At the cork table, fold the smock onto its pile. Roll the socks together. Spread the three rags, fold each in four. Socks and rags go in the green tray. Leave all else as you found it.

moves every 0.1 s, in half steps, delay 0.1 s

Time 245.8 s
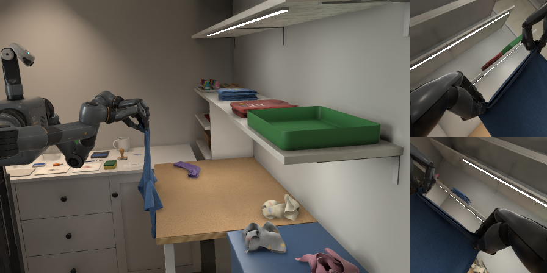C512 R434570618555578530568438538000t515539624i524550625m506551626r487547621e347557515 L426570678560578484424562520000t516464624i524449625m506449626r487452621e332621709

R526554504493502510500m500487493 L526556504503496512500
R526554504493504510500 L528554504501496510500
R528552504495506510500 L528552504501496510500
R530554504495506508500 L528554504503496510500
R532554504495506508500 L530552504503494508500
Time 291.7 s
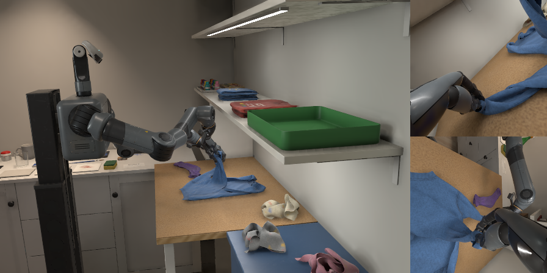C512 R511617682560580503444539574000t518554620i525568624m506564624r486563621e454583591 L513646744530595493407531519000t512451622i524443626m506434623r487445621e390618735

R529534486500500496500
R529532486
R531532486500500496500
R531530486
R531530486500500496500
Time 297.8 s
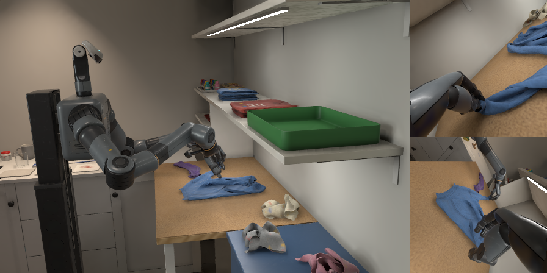C512 R507620618542591502489503599037t517520624i526573625m506573625r485573621e423590538 L513646744530595493407531519000t512451622i524443626m506434623r487445621e390618735

R470488434507528517500
R472488434507528517500
R473488432507528517500
R472488434505528516500
R474488434505528516500
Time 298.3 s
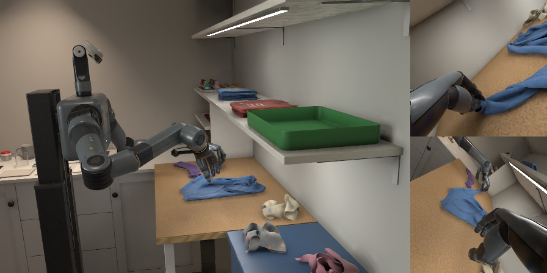C512 R497616598527596501518494598037t517520624i526573625m506573625r485573621e408585528 L513646744530595493407531519000t512451622i524443626m506434623r487445621e390618735

R476490436505526516500
R478492434503528518500
R480494437503528518500
R480494439501526518500
R484494447501524516500
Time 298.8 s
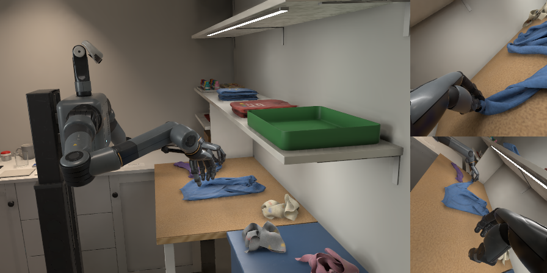C512 R490614580511599500544495590037t517520624i526573625m506573625r485573621e396580522 L513646744530595493407531519000t512451622i524443626m506434623r487445621e390618735

R489496457501520512500
R492498467499514510500
R494498478497510508500
hold
hold
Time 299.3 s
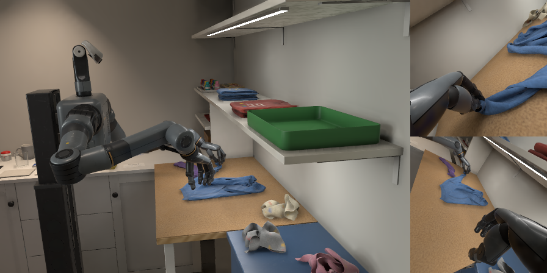C512 R486613569500600500559500581037t517520624i526573625m506573625r485573621e391578521 L513646744530595493407531519000t512451622i524443626m506434623r487445621e390618735

R500500500500500500500
hold
hold
L496492500
L494482500
L490472499498502500500
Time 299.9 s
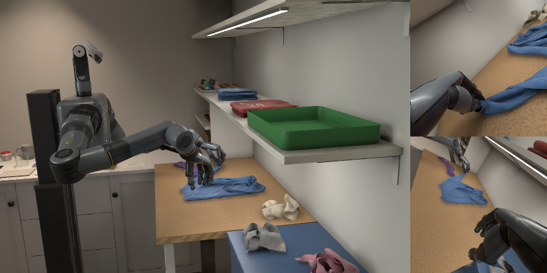C512 R486613569500600500559501580037t517520624i526573625m506573625r485573621e391578521 L513645744530595493407531519000t512451622i524443626m506434623r487445621e390618735

R500500500 L488462497e496500502
L486452493
L485446489500504502500
L481444487500506502500
L481442485500506500500
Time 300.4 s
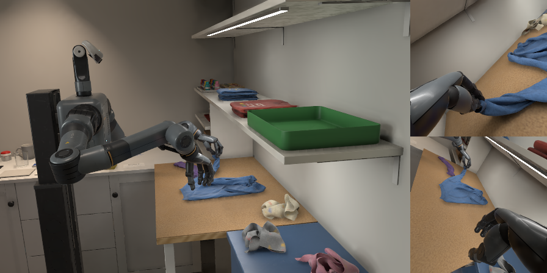C512 R486613569500600500559501580037t517520624i526573625m506573625r485573621e391578521 L509633742530595492407531521000t512451622i524443626m506434623r487445621e388618737

L481444483500506500500
L481446479500506500500
L482446477502506498500
L484448475502508498500
L482448471504510498500
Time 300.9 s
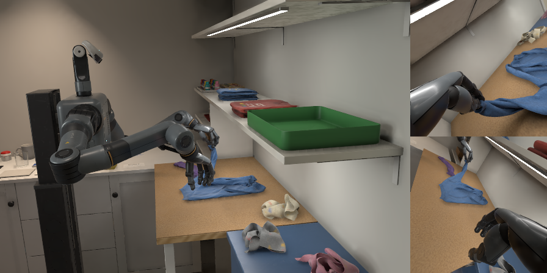C512 R486613569500600499559501580037t517520624i526573625m506573625r485573621e391578521 L503618737530595492409531527000t512451622i524443626m506434623r487445621e386616740

L482450467506512496500
L482454463510516495500
L483458459513516493500
L483460455513518493500
L485462453513518493500
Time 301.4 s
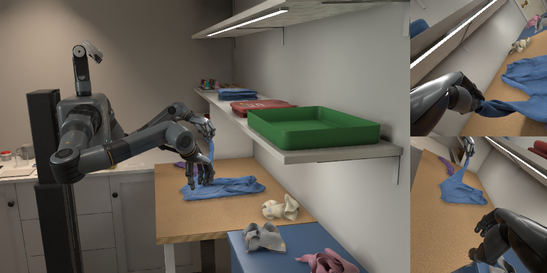C512 R486613569500600499559501580037t517520624i526573625m506573625r485573621e391578521 L498605726534594496415533541000t512451622i524443626m506434623r487445621e386615742

L487462453515520491500
L487466449515522491500
L490470447515524493500
L492474445515526493500e520490503
L494478445516526495500e524490502
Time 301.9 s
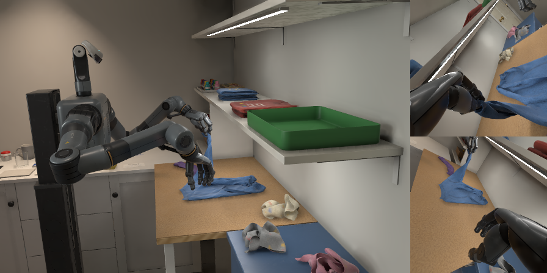C512 R486613569500600499559501580037t517520624i526573625m506573625r485573621e391578521 L495596713541591502428531562000t512451622i524443626m506434623r487445621e389612745

L496480444516528495500
L498484448514530495500
L499486452514530497500
L499488452514528497500
L499488452514528497500
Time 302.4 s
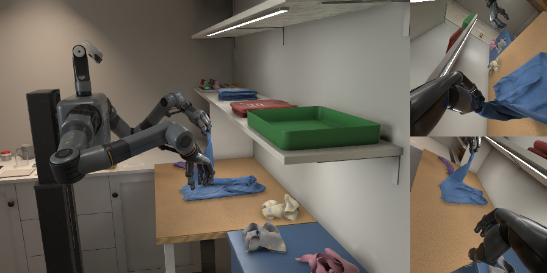C512 R486613569500600499559501580037t517520624i526573625m506573625r485573621e391578521 L494592700546589504447524582000t512451622i524443626m506434623r487445621e396608746

L499490452514530497500
L499490452516530497500
L501492452514530499500
L501492450514530499500
L502494448514528499500
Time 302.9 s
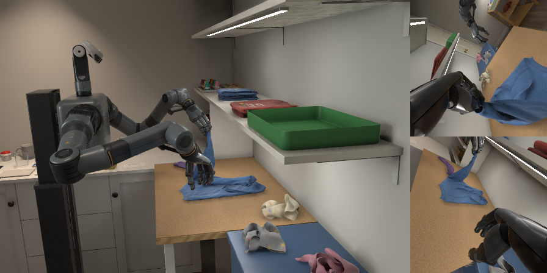C512 R486613569500600499559501580037t517520624i526573625m506573625r485573621e391578521 L494589685549587504475510596000t512450622i524443626m506434623r487445621e406602746

L502496446514528499500
L502498442514530499500
L502500438514528499500
L504502438514526501500e544480467
L504504438514526501500e545482463
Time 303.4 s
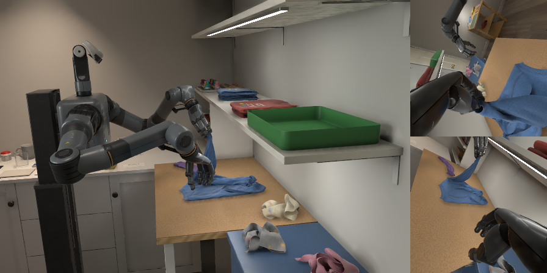C512 R486613569500600499559501580037t517520624i526573625m506573625r485573621e391578521 L495589669551586503502496600000t512450622i524443626m506434623r487445621e418595741

L504508440514526501500
L504510440514524501500
L504512440512522501500
L504514440512522501500
L506516440512520501500
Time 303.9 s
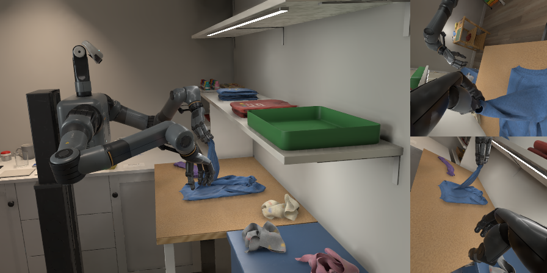C512 R486613569500600499559501580037t517520624i526573625m506573625r485573621e391578521 L496592653550586503525483595000t511450622i524443626m506434623r487445621e429589731

L506516442510520501500
L505514450508516501500
L505512458508512499500
L504510470506510498500
L501506480502508500500
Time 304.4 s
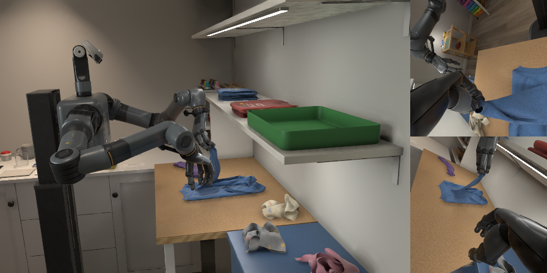C512 R486613569500600499559501580037t517520624i526573625m506573625r485573621e391578521 L498596639550586504539474588000t511450621i524443626m506434623r487445621e436584720

L501502490
hold
hold
Li498524490
hold
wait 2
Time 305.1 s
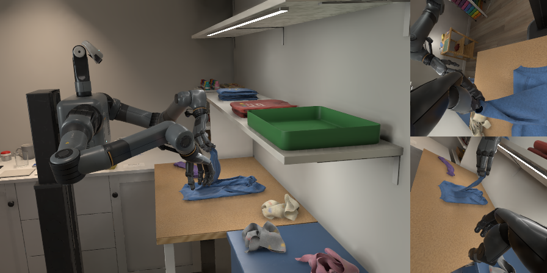C512 R486613569500600500559501580037t517520624i526573625m506573625r485573621e391578521 L498596637550586502541474587000t511450622i524444626m506434623r487445621e437584718

hold
L498502494502500500500
L501504486502502500500
L502504476502504500500
L504506470502504498500
L506514466504506498500
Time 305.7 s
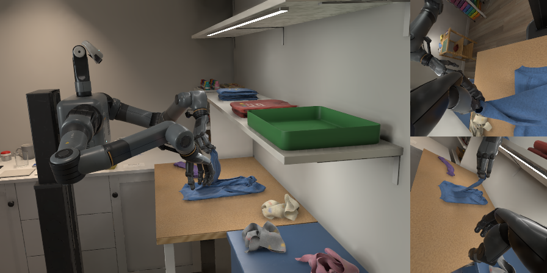C512 R486613569500600499559501580037t517520624i526573625m506573625r485573621e391578521 L499597633550586503543472586000t511450622i524444626m506434623r487445621e438583716

L510522467506506498500
L517528481504506496500
L522536499504508494500
L525538512505506492500
L527536514505506492500
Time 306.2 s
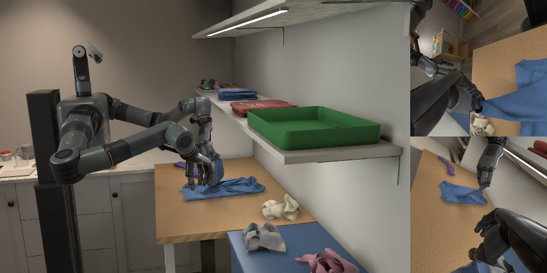C512 R486613568500600500559501580037t517520624i526573625m506573625r485573621e391578521 L503604628553585504546468582000t511450622i524444626m506434623r487445621e439582710

L529534514502504494500
L529534514502504494500
L527534514500502494500
L527534516500500494500
L527534520500500494500
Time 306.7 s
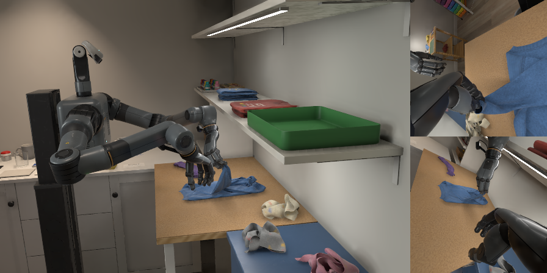C512 R486613569500600500559501580037t517520624i526573625m506573625r485573621e391578521 L512614632558581504547463580000t511450622i524444626m506434623r487445621e439584710

L527534520500502494500
L527532522
L524532524500500496500
L524532524500500494500
L524530526
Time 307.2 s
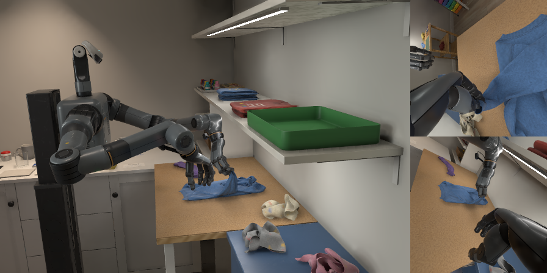C512 R486613569500600500559501580037t517520624i526573625m506573625r485573621e391578521 L519624638561579504546460579000t511450622i524444626m506434623r487445621e438586711

L524528526500500496500
L526530526
L526530524500500498500
L528528524500500496500
L528526524
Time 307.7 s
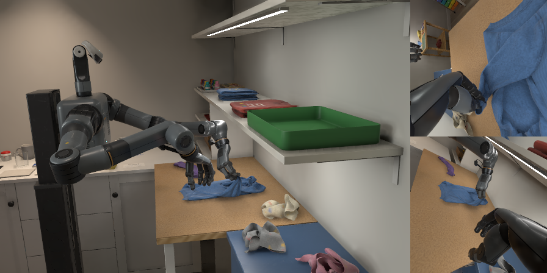C512 R486613569500600499559501580037t517520624i526573625m506573625r485573621e391578521 L527632645564577504545459579000t511450622i524444626m506434623r487445621e437587710

L528526524500500498500
L530524524500500498500
L532524524500500496500
L532524524
L531522522500500498500
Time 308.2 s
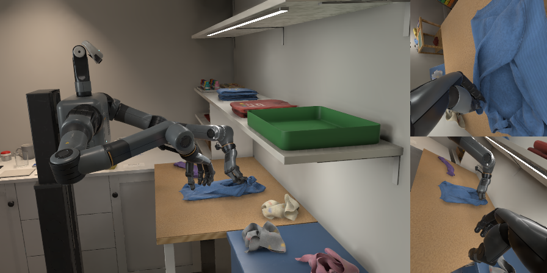C512 R486613569500600499559501580037t517520624i526573625m506573625r485573621e391578521 L536639652566575504544457579000t511450622i524444626m506434623r487445621e438585706

L527518520
L523514516500500498500
L517510513
L511508509
L506504504
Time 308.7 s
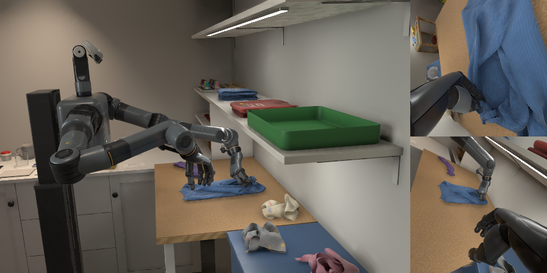C512 R486613569500600499559501580037t517520624i526573625m506573625r485573621e391578521 L542643656566575504543457579000t511450621i524444626m506434623r487445621e440581698

hold
hold
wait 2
L502502504
L501504508
L501506512
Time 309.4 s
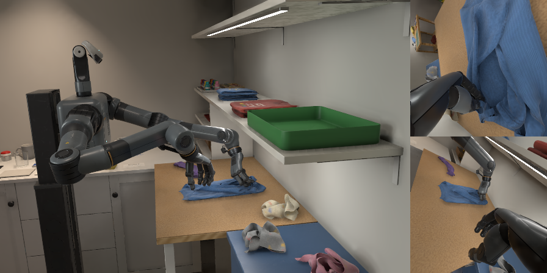C512 R486613569500600499559501580037t517520624i526573625m506573625r485573621e391578521 L543644657567574504543457579000t511450621i524444626m506434623r487445621e441580696

L501510516
L501510518
L501510516
L501508512
L499506508
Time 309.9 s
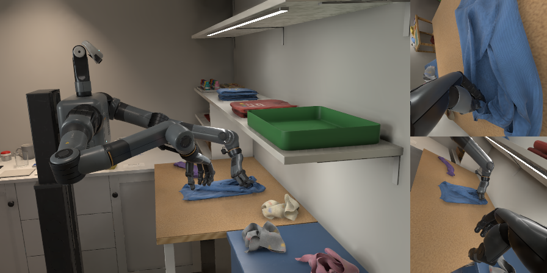C512 R486613569500600499559501580037t517520624i526573625m506573625r485573621e391578521 L543646661567574504543457579000t511450621i524444626m506434623r487445621e440580697

L500502504
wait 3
Lt509475488i498523490
Lt507489495i499512495m500502500r500495501
Lt506512501i501494499m500497501r499491500
Lt506525502i501486498m500495501r499488500
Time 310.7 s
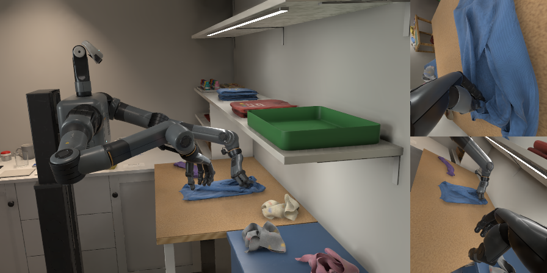C512 R486613569500600500559501580037t517520624i526573625m506573625r485573621e391578521 L543647662567574504543457579000t511450622i524444626m506434623r487444621e440580697

Lt507525502i502484499m500494501
Lt503522501i501487499r499491500
Lt500510500i500495500
Lt499504500
Lt499500500
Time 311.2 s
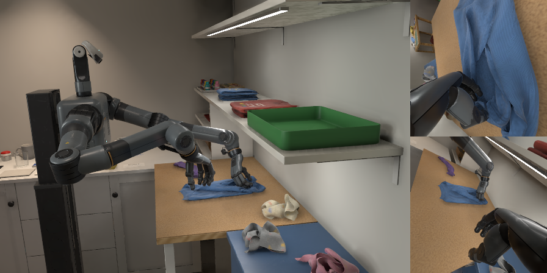C512 R486613569500600499559501580037t517520624i526573625m506573625r485573621e391578521 L543647662567574504543457579034t518479623i526428624m506428624r485429621e440580697

hold
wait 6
L494488502
L488476503
L481462507
L471452508
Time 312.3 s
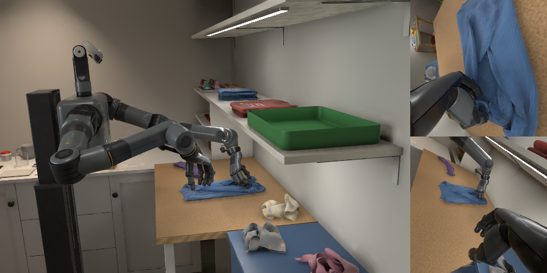C512 R486613568500600500559501580037t517520624i526573625m506573625r485573621e391578521 L542644662567574504543457579034t517479623i526428625m506428625r485428621e440583703

L457446515496496502500
L444444522494492504500
L440448528489486507500
L442454532483478511500
L448464531479474513500e462516560
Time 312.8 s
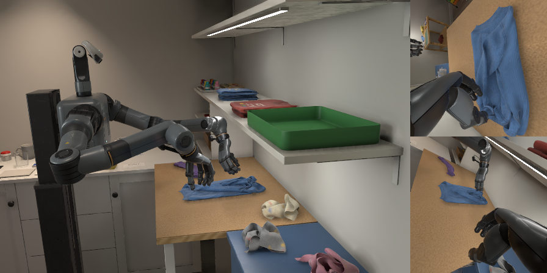C512 R486613569500600500559501580037t517520624i526573625m506573625r485573621e391578521 L527629668564577505538463585034t517479623i526428625m506428625r485428621e432589723

L454472529479474513500
L460476527481474513500
L462480527481474513500
L462482525481474513500
L462486525481474513500
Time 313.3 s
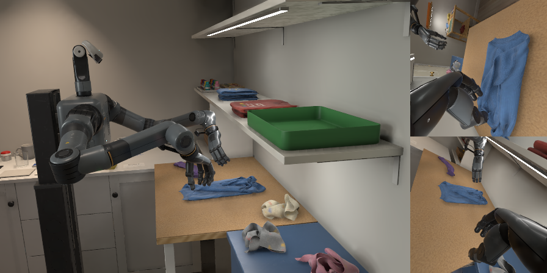C512 R486613569500600500559501580037t517520624i526573625m506573625r485573621e391578521 L515622676553585505518483597034t517479623i526428625m506428625r485428621e422594737

L462488527483474511500
L462492527483474511500
L462494525485472513500
L460496525485472513500
L460498527487472513500
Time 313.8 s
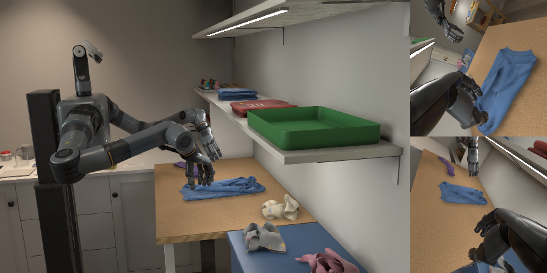C512 R486613569500600500559501580037t517520624i526573625m506573625r485573621e391578521 L504619683542591503493500600034t517479623i526428625m506428625r485428621e411599745

L458500527487472513500
L458500525489472513500
L460500525491470515500
L462500525491470515500
L462502525491472513500
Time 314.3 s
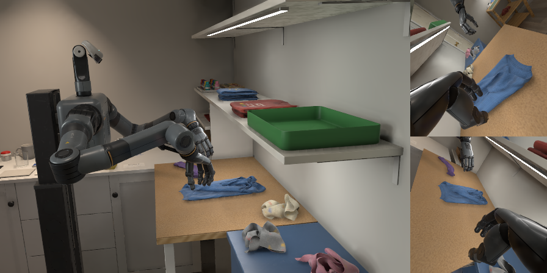C512 R486613569500600500559501580037t517520624i526573625m506573625r485573621e391578521 L493619689531595503468508594034t517479623i526428625m506428625r485428621e398602750

L464502524491472513500
L464502524493470516500
L464504524495470516500
L468504522495470516500
L468504522495470516500
